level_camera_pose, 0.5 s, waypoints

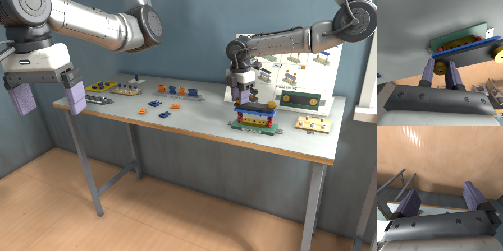R -264 185 470, 0 100 0, -99 0 16, 94. L 150 395 928, 0 100 0, 53 0 -85, 27. Base. Camera 1304, -4 47 88, 100 8 0
R434546367500600500401500516094 L537599482500600500553500415027 B500500500

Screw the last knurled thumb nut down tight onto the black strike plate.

R434546368 L537599482500600500509500400000
